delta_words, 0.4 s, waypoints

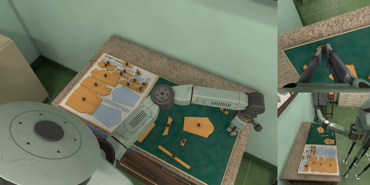R 442 1000 439, 0 100 0, -71 0 -70, 11. Base. Camera 1042, -1 84 55, 100 2 0

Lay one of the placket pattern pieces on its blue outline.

R left 12 up 34 away 3 cw 2 close 11 B500500500
